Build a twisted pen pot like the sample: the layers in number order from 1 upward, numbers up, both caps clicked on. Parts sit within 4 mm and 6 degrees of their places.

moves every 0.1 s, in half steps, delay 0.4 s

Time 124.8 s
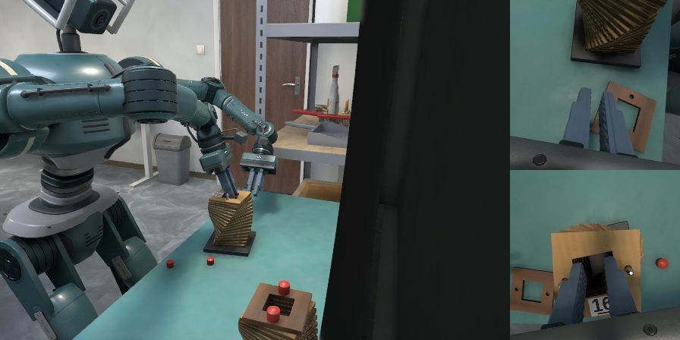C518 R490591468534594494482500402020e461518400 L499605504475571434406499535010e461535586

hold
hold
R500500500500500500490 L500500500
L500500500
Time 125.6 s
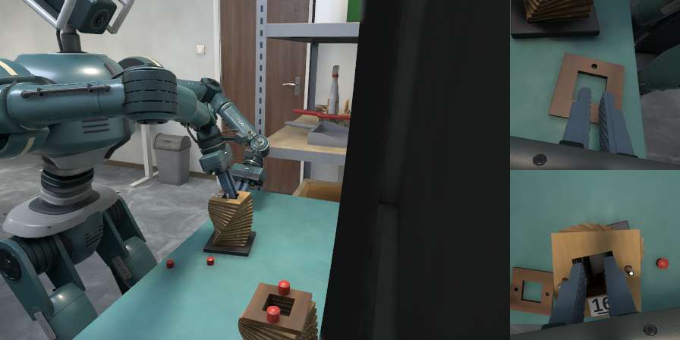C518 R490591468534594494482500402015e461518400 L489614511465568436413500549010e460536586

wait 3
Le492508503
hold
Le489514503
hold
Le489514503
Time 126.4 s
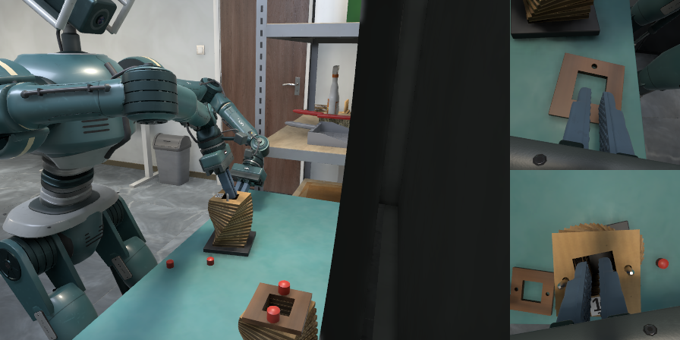C518 R490591468534594494482500402010e461518400 L489614511465568436413500549010e459537587

Le490518502
Le490516502
Le487518502
Le486522502
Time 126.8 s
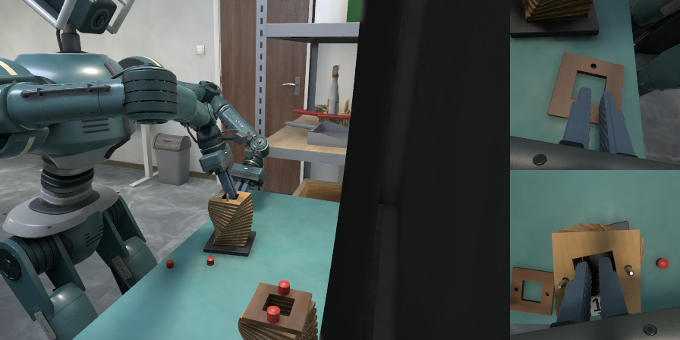C518 R490591468534594494482500402010e461518400 L489614511465568436413500549010e458539587

Le487524500
Le485528499
Le480534499
Le479540496
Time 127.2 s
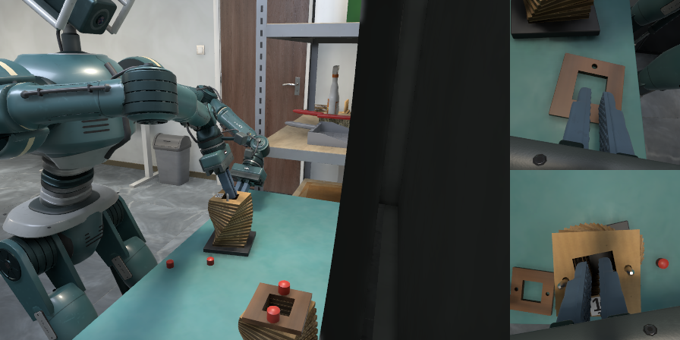C518 R490591468534594494482500402010e461518400 L489614511464568436413500549010e455544587

Le476546494
Le474552489
Le473552486
hold
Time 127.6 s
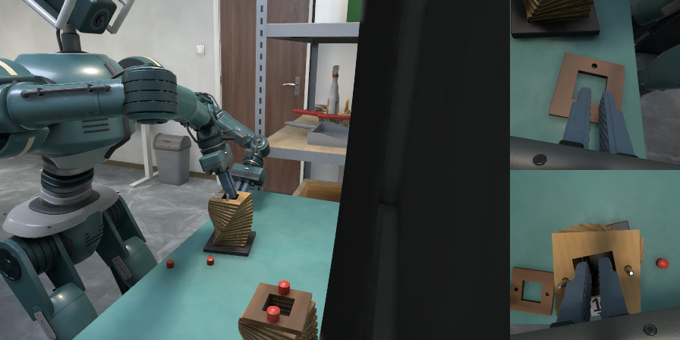C518 R490591468534594494482500402010e461518400 L489614511465568436413500549010e451551587

hold
hold
R500464500500500500524 L497508492
R499426497 L495516484
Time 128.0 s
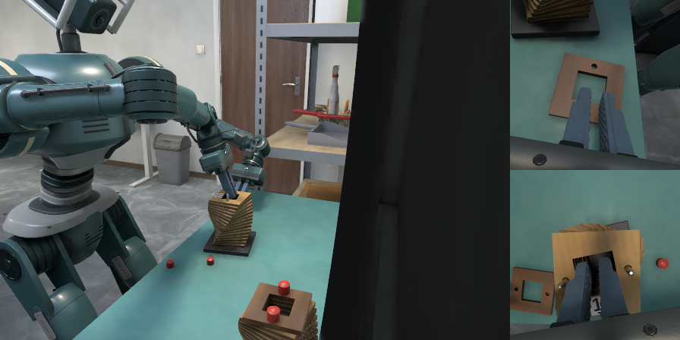C518 R490591468534594494482500402010e461518400 L489614511465568436413500549010e446560585

R495404488 L492522476
R490398481499494497500e481438472 L492526473
R482402466500482496500 L491530477
R474420450503470495500 L492530485
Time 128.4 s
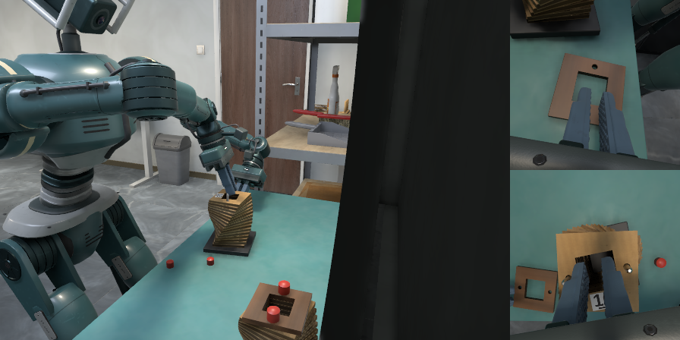C518 R490583468534594494482500402024e460514399 L489615509464568436413500549010e446561584

R472460438504464493500 L496520491
R469502434502462492500 L499508497500500500512
R473540448502464492500
R479562462504464493500 L497500501500500500513
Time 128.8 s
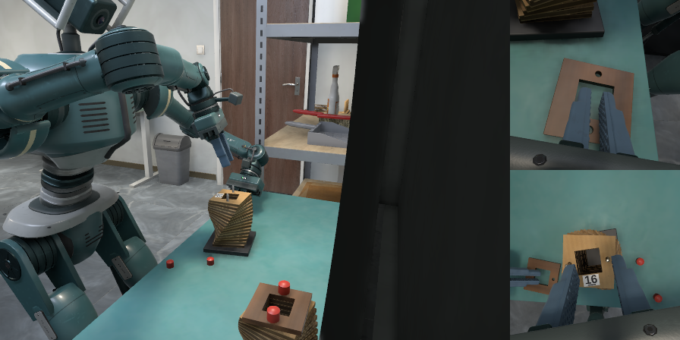C518 R486563461537593499495501400034e454503388 L487622504464568436413500549010e446566581

R485574472504462493500 L500492500
R487576477502462492500 L500478500
R487578482502464492500e476550456 L500452500500496500500
R487578482504464493500e472548458 L501428498500492500500e497460523
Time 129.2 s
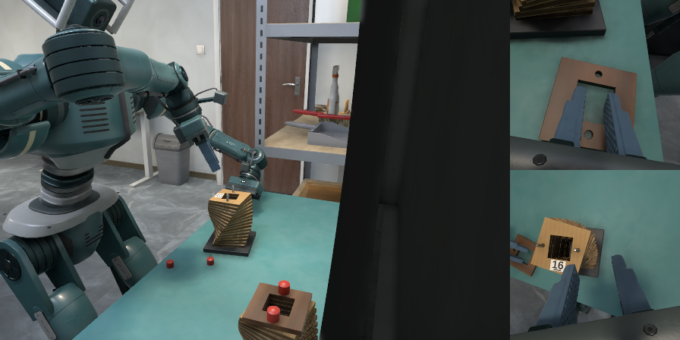C518 R480569449541590513523503403034e447508369 L487623504464568436413500549021e446567581

R487582482505462491500e467552460 L504408497500486500500e496448529
R488584480505462491500e465552464 L504396497500482500500e494436533
R486588479502464492500e466552466 L504390493500482500500
R485592476502466492500e470546475 L503394481499480502500
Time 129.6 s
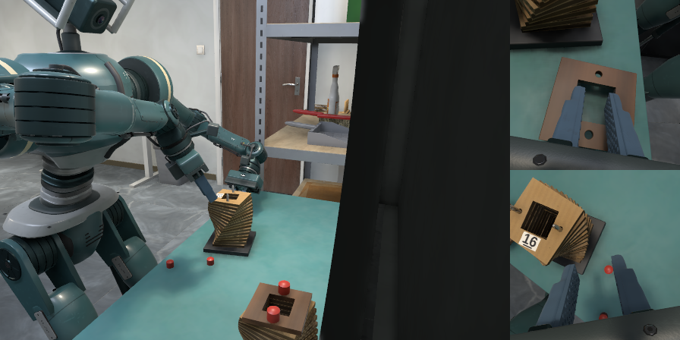C518 R477586445541587527550503413034e441520358 L487613504467568435411500546022e446561584

R486580479503474495500 L507408456497480501500
R490560484502484496500 L508426432497482501500
R496532491 L509454430500484500500e549464492
R500512496 L506482440500488500500e537514481
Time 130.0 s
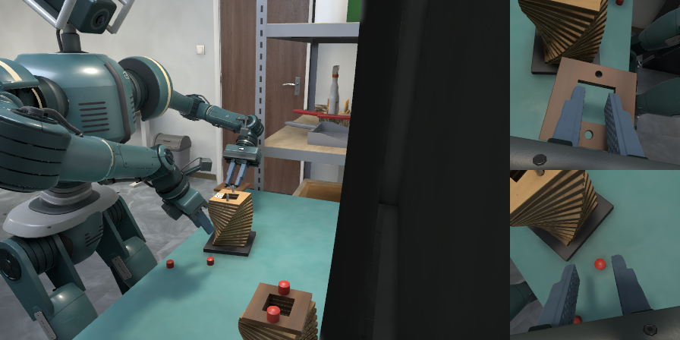C518 R474605440538584540572501430034e434531352 L488590502476569431406500533022e445549590

L507494443498490499500e528558472
L505496442498492499500
L505498442500494500500
L504500450500496500500
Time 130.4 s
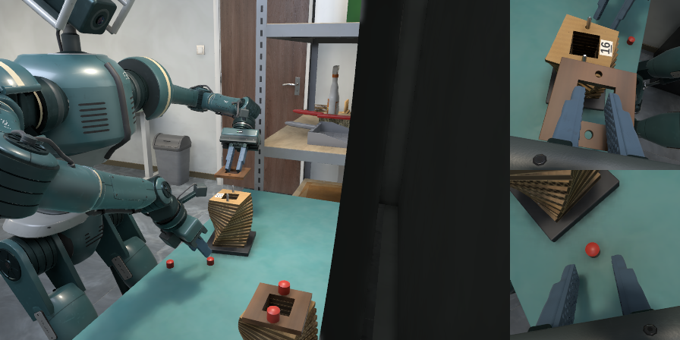C518 R473614438536583543577500436034e431536350 L489579488484569429402500522022e453545588

L503502472
hold
L500500500
hold
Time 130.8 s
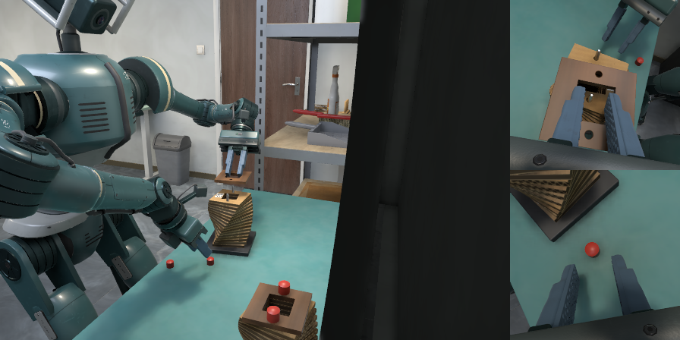C518 R473614438536583543576500435034e432536350 L490579476488568428401500517022e460558580

L498500495
L495504484
L492506471
L493506467
R501504503 L493506469
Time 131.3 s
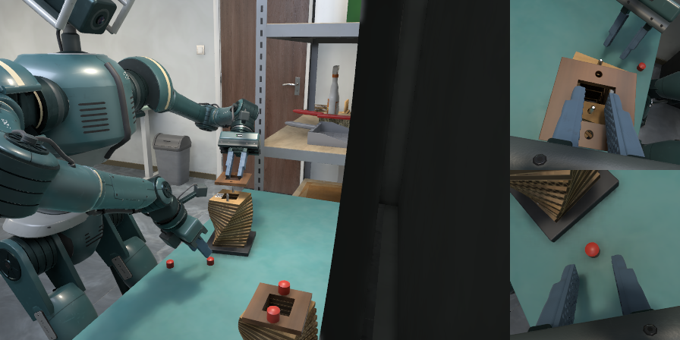C518 R473614438536583543576500435034e432536350 L490579475488568428401500517022e461559579

R507514513 L496508482
R515524524 L498510495
R520532531 L499516502
R519534528 L499518502
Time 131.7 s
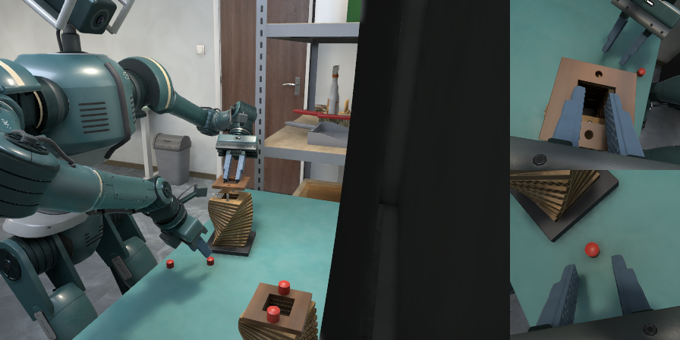C518 R473614438536583543576500435034e432536350 L489580470488568428401500517022e463563575

R511532517e515522519 L500522500
R504526505e506514510 L500524500
R500516500 L500516500
L500508500
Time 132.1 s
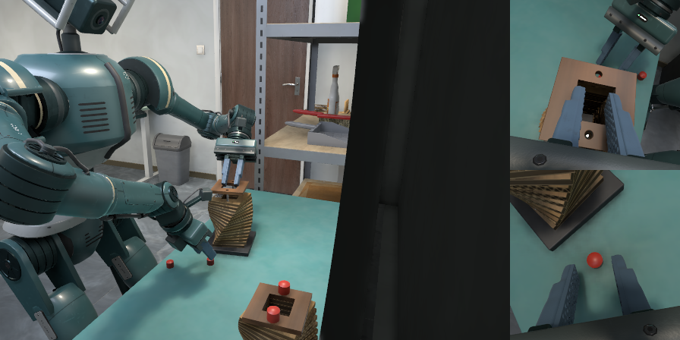C518 R476620443536583543576500435034e436542356 L488583468488568428401500517022e463565573

hold
hold
R500500500500500500466 L500500500499500502490
L500500500499500502490
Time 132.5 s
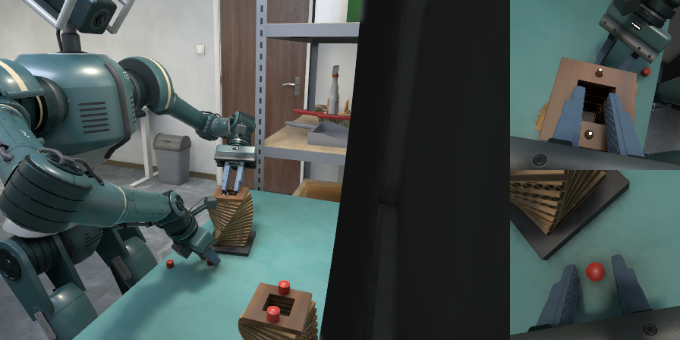C518 R477624444536583543576500435034e437544357 L488587468488568428401500517022e462566573

L500500500500500500490
hold
hold
L500500500500500500490
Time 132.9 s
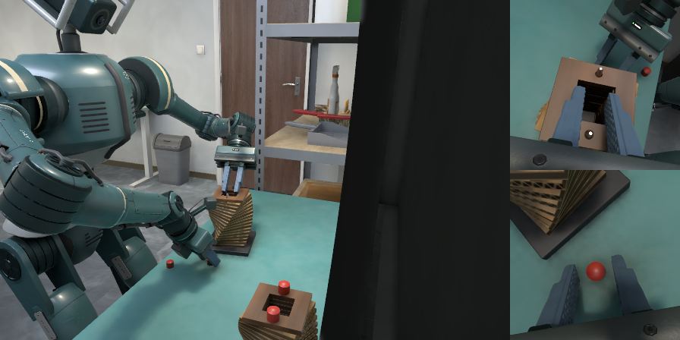C518 R477624444536583543576500435026e437544357 L488587468487568428401500517022e462566573

hold
hold
hold
hold
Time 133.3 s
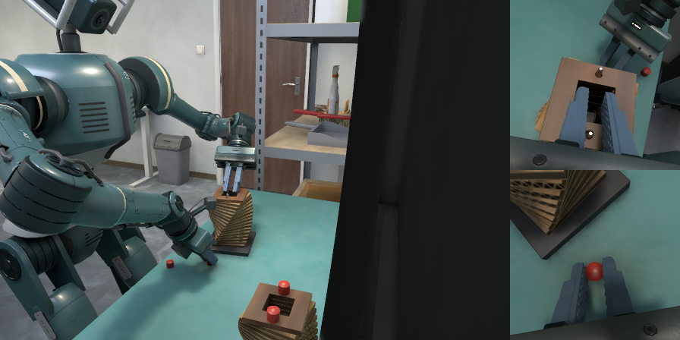C518 R477624444536583543576500435017e437544357 L488587468487568428401500517010e462566573

R500490500 L504474502
R500478500 L510448507
R501456498500504500500 L534446522
R501436498500510500500e498466490 L557458539
R501418498500516500500e501456494 L570474548
R503406499500520500500e500452491 L575486550
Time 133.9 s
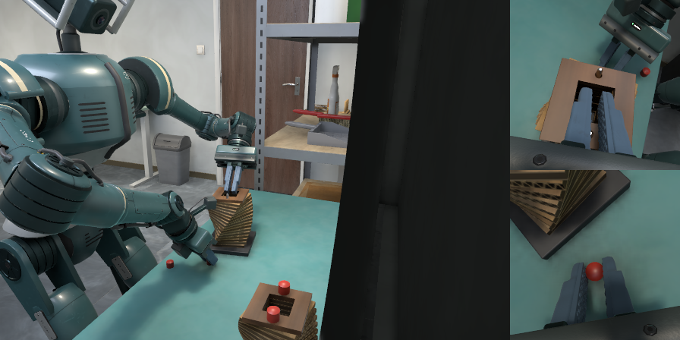C518 R477623444536583543576500435017e437544357 L488585468487568428401500517009e463565573

R503402499500524500500e502454496 L575496550
R503402504500526500500e509450505 L573498550
R507408522500526500500e527452526 L558500539e506498497
R512420542500526500500e547460549 L540500528e508502493
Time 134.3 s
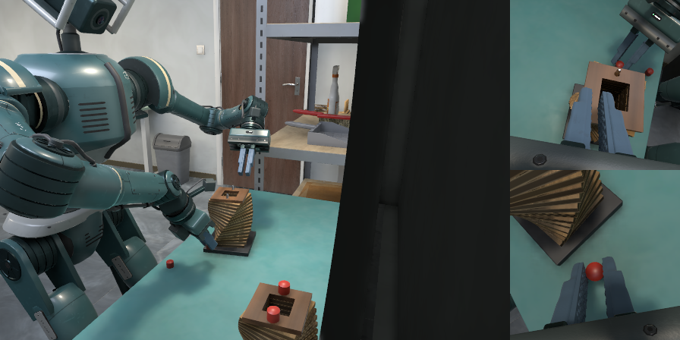C518 R477607444540583539570500429017e437534354 L501576477487568428401500517009e466560575

R518440566500526500500e563472578 L522502514
R522462584500526500500e571482598 L507500504
R522482593500524500500
R523494591500520500500
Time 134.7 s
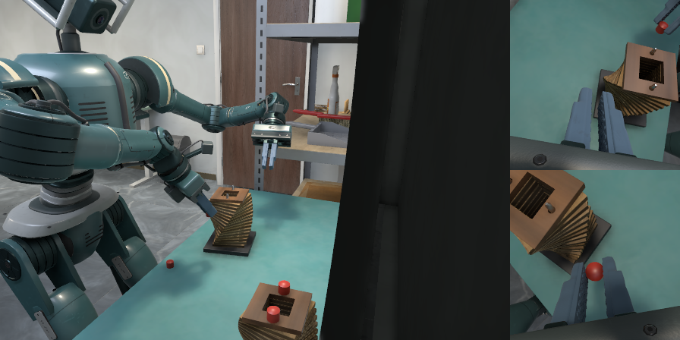C518 R478589446546583532557500418017e439526356 L514575485487568428402500517009e467559574

R518502573500514500500
R513504552501508498500
R506502528
hold
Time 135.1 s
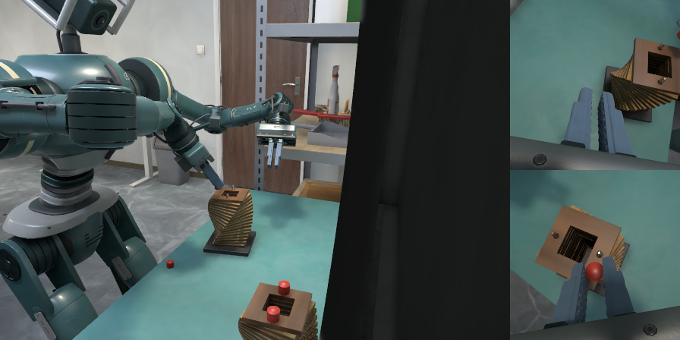C518 R483580465551583521539500408017e456522382 L517575487487568428401500517009e468559573

hold
hold
R510504503
R520508506
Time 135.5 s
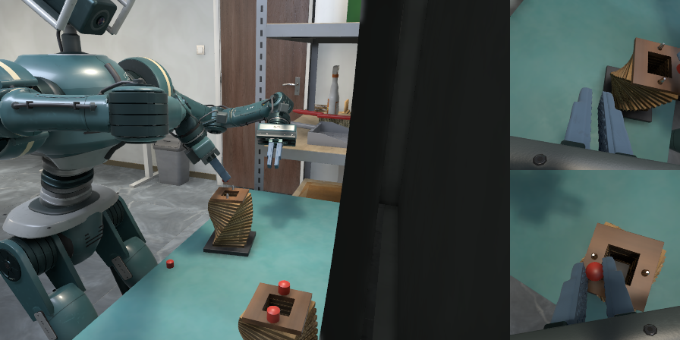C518 R485580474553583519534500406017e459524390 L517575487487568428401500517009e468559573

R523510508
R520510508
R513510505
R504510502
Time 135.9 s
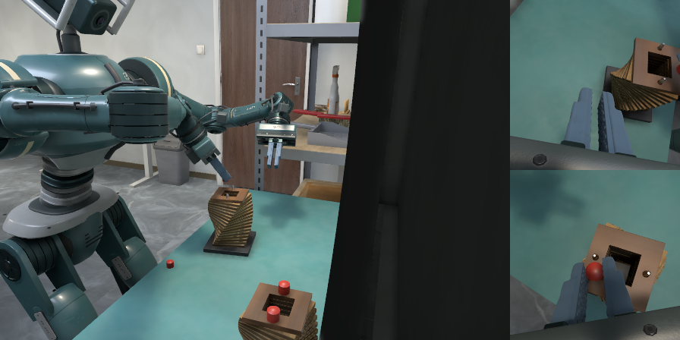C518 R486580475553583519534500406017e459524390 L516575487487568428401500517009e468559573

R500512500
R500514500
R500512500
R500510500
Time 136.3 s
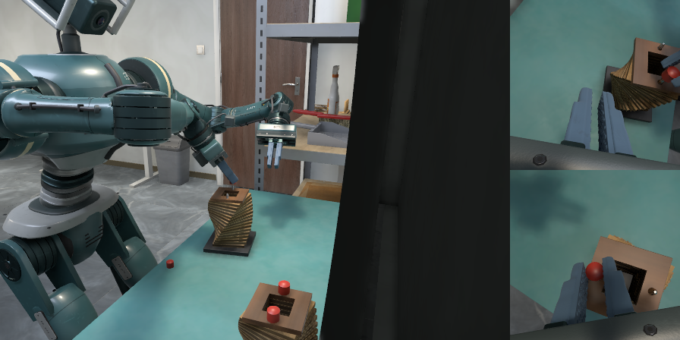C518 R490583476553583519534500406017e459525392 L517575487487568428401500517009e468559573

hold
hold
R500502500500500500510
R500502500500500500506
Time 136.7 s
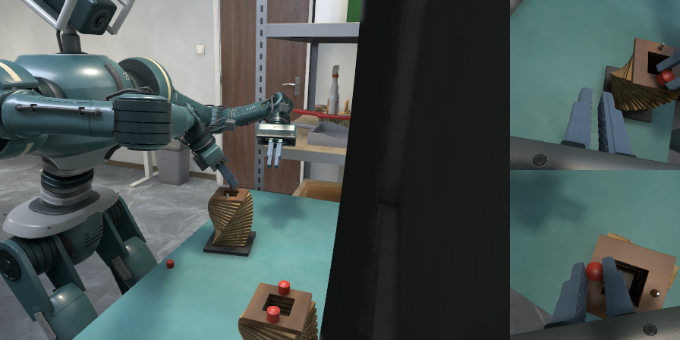C518 R490586476553583519534500406017e459527392 L516575487487568428401500517009e468559573

hold
hold
R500496500500500504500
R500482500495500513500
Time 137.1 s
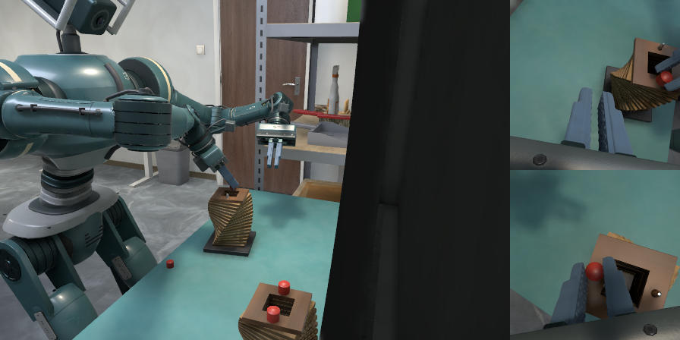C518 R490586476553583519534500406022e459527392 L516575487487568428401500517009e468559573

R503470499491500522500e502468513
R502478501490500528500
R500492500489500530500
R500500500488500532500
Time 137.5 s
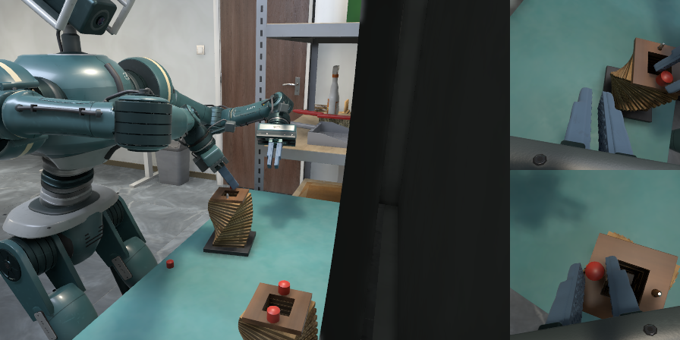C518 R490585476551584519534500406023e459526392 L516575487487568428401500517009e468559573

R500500500489500530500
R497502501489500530500
R496502498489500530500
R496500498489500530500
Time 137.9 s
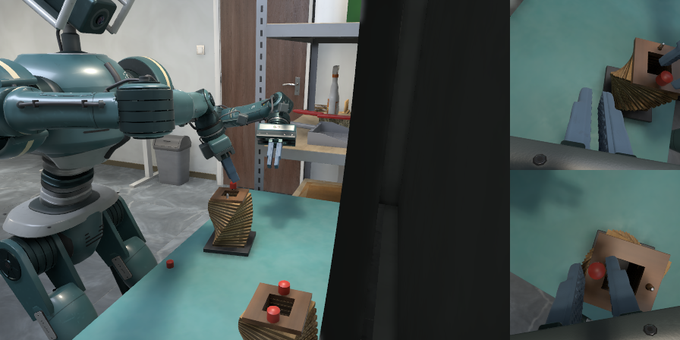C518 R491582476532594511534500406023e460523397 L517575487487568428401500517009e468559573

R498500499491500527500
R498502499495500518500
hold
R500500500
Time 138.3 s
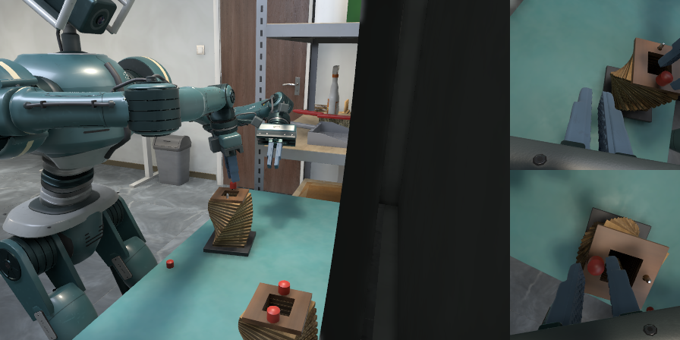C518 R490582476509600503534500406023e461524404 L516575487487568428401500517009e468559573

R500500500498500499477
hold
R502500501
hold
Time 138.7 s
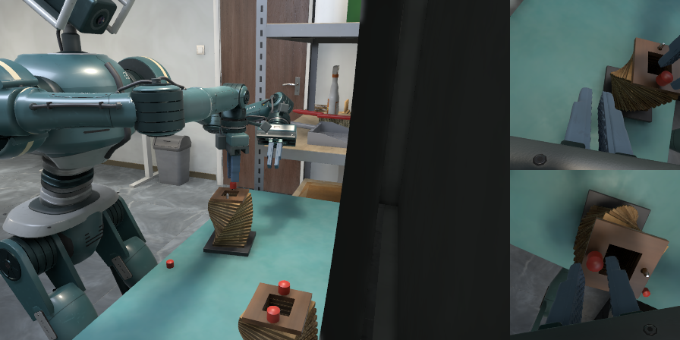C518 R490582476498600500534501406023e462525407 L517575487487568428401500517009e468559573

R500502500
R500510500
R500520500
R500526500
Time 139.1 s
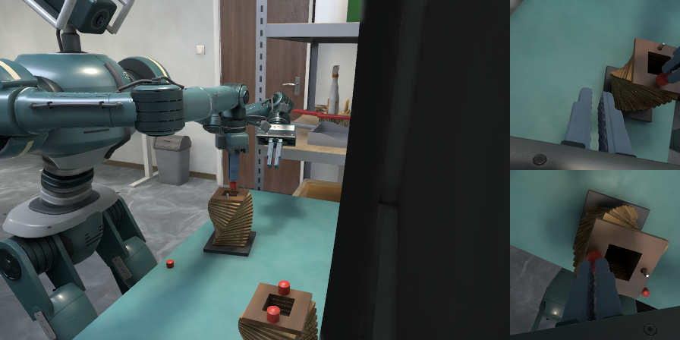C518 R490582476498600499534500406000e462524407 L517575487487568428401500517009e468559573

R498532499
R499540497 L502502501
R499548497
R499550497
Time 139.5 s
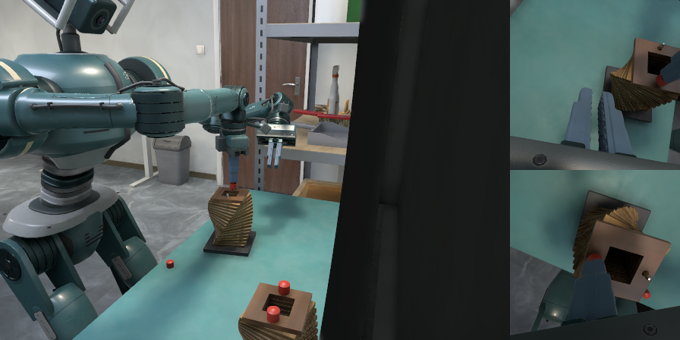C518 R490584476498600499534500406000e462525408 L516575487487568428401500517009e468559573

hold
hold
R501552498
R501556498
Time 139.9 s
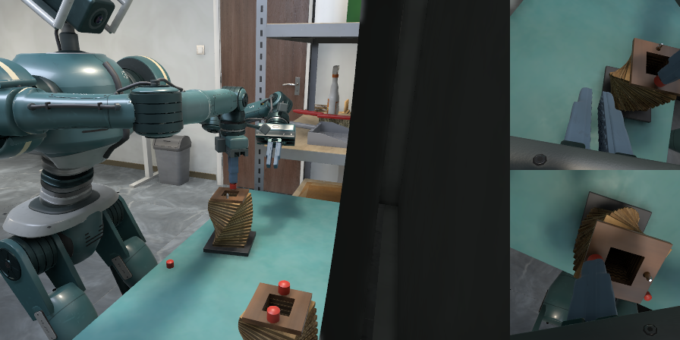C518 R490584476499600500534500406000e462525407 L516575487488568428401500517009e468559573

hold
R506504501499500502510 L506504501
R506504501500500500505
hold
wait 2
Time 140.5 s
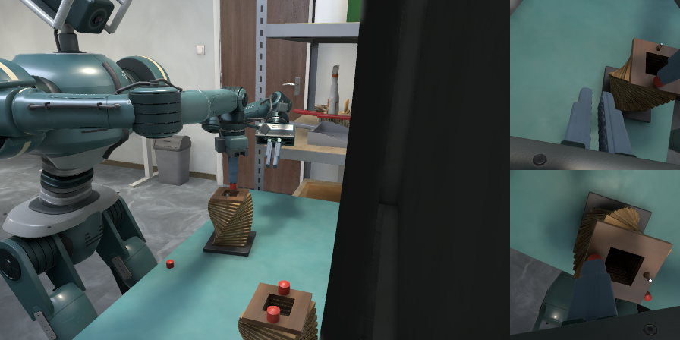C518 R490584476499600500534500406000e462525408 L516575487488568428401500517009e468559573

R498470499499500502534
R498436499 L500502500
R500408500501496498500
R496402498503492495500
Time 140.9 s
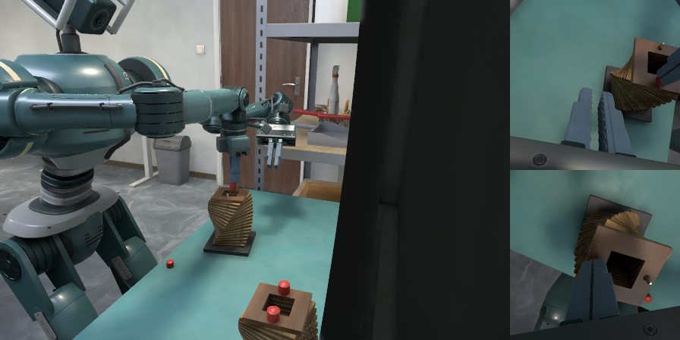C518 R491584476500600500534500406000e462525407 L516575487487568428401500517009e468559573

R482430482505488494500
R465472464506486492500
R453520451507484490500
R448556448508482489500
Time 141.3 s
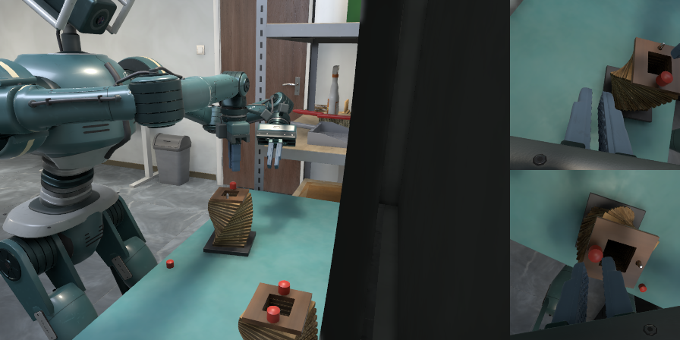C518 R491572476500600500535500406020e461519407 L516575487487568428401500517009e468559573

R446572447507482490500
R446574447507480490500
R446576447508480489500
R448576448508480489500
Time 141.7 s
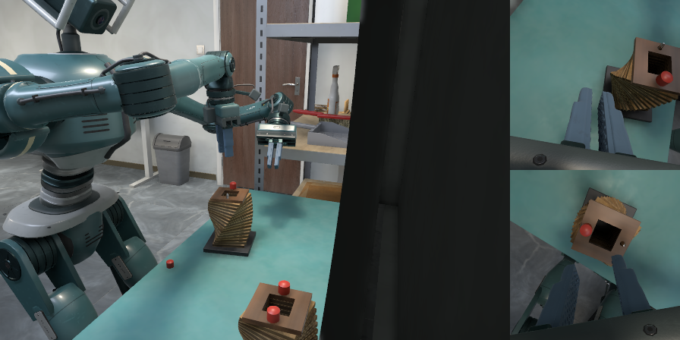C518 R483566468507600506546502411034e458518390 L516575487487568428401500517009e468559573

R448574448508480489500
R446574447508482489500
R445574449507482490500
R445574449507482490500
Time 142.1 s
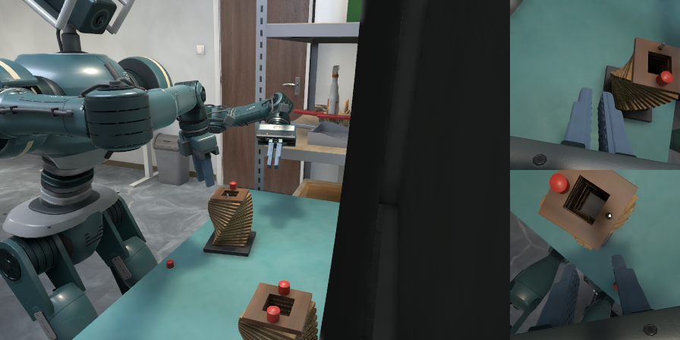C518 R471582457515598514559503419034e452527373 L517575487487568428401500517009e468559573

R448574448507484490500
R449570451506486492500
R458558460505490496500
R468542470502494496500
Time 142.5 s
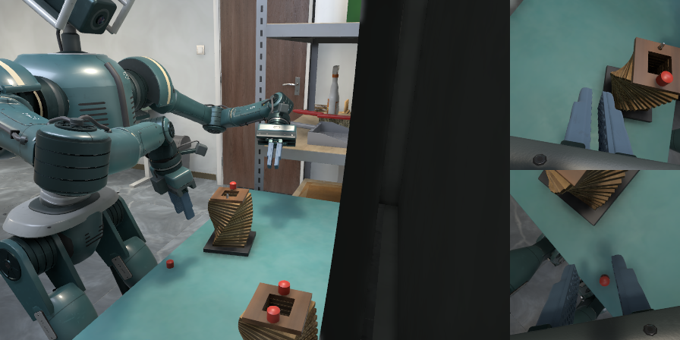C518 R459599445520595522570502429034e439538357 L517575487487568428401500517009e468559573

R483522485
hold
hold
hold
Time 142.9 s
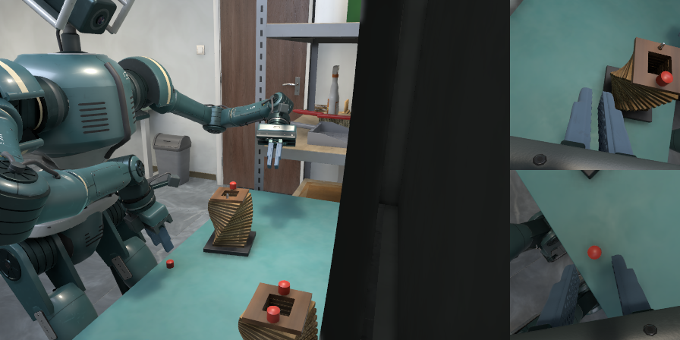C518 R449612436523593528576501435034e424545347 L516575487487568428401500517009e468559573

R501500498
R502502501
R511512510
R518524521
R524532528e533520528
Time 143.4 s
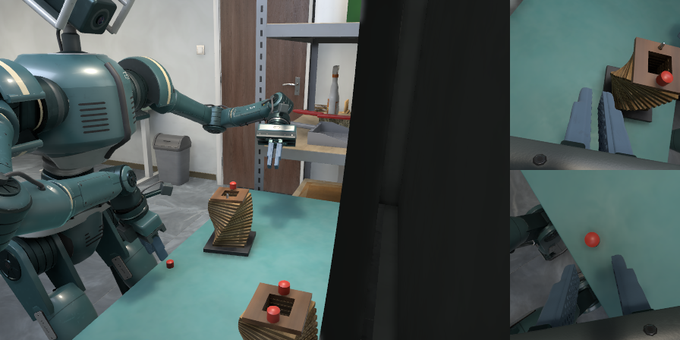C518 R448614434524593528577500436034e423546347 L516575487487568428401500517009e468559573

R525534531e532522530
R517534520e517522520
R505528507501500498500e501518507
R500518500
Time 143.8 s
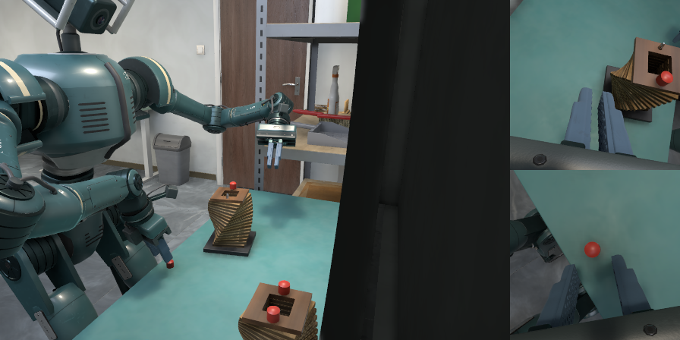C518 R450618437523593528577500436034e426548349 L517575487487568428401500517009e468559573

hold
R500502500
R500502500500500500466
hold
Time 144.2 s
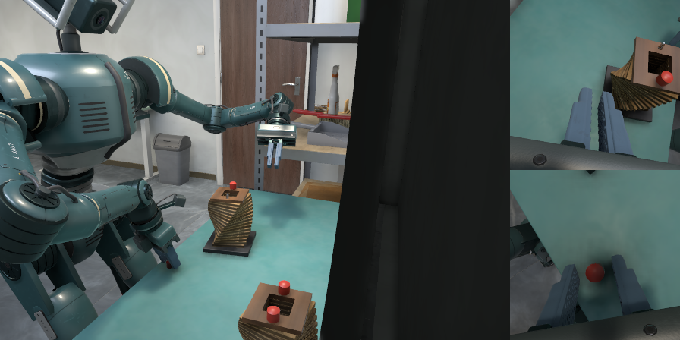C518 R453625441524593529577500436034e430553354 L516575487487568428401500517009e468559573

hold
hold
hold
hold
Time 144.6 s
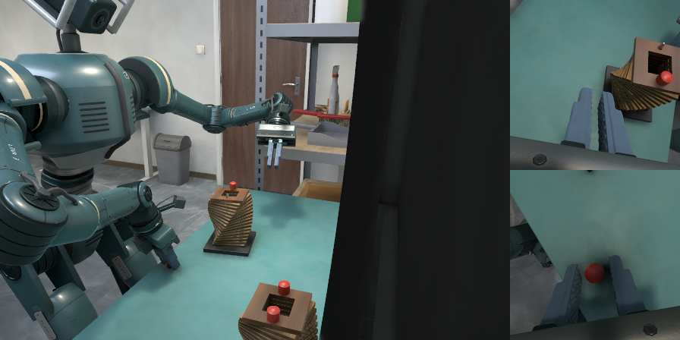C518 R453625441524593529577500436025e429553354 L516575487487568428401500517009e468559573

R500498500
R500490500
R500478500
R507458504500506500500
R518438509500512500500
R531426518500520500500e537466519
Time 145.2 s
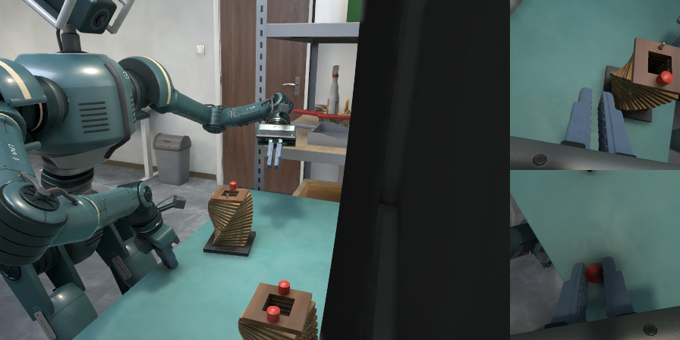C518 R453625441524593529577500436017e430553354 L517575487487568428401500517009e468559573

R541418526500526500500
R546416529500530500500
R548416529500532500500
R551418531500532500500
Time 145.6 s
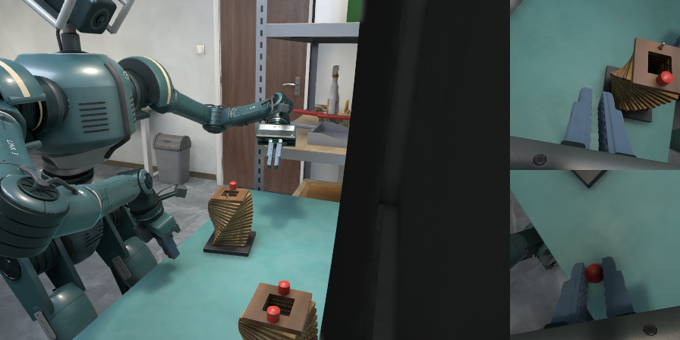C518 R456614442526593527572500431017e434547355 L516575487487568428401500517009e468559573

R555422533500530500500e549456553
R558432535500528500500
R561442539500526500500
R556464536500518500500
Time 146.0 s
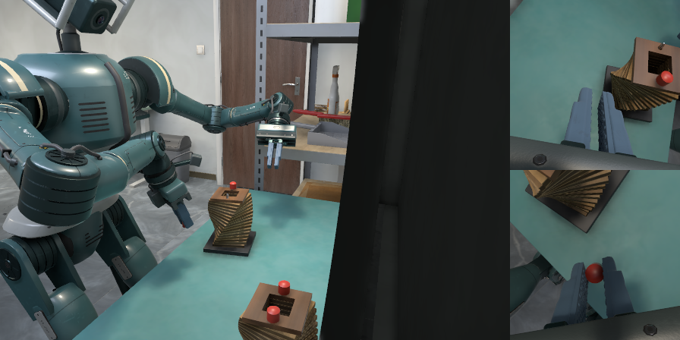C518 R466596448531593521555500416017e444540364 L516575487487568428401500517009e468559573

R544486528500510500500
R524498515
hold
hold
